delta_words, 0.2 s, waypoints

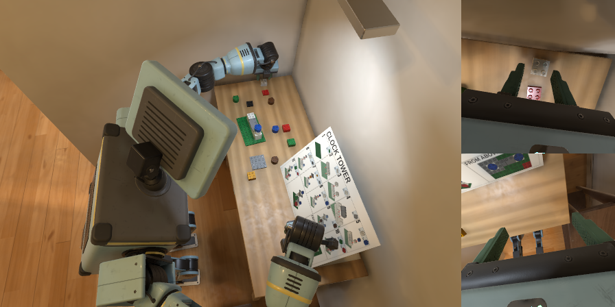R 164 912 176, 0 100 0, 13 0 -99, 110. L 136 1062 1044, -2 96 27, 100 0 8, 46. Base. Camera 1116, -2 87 50, 100 3 0

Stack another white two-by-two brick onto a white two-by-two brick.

R right 0 tipaway 0 L right 1 down 6 away 6 tipaway 1 B500500500
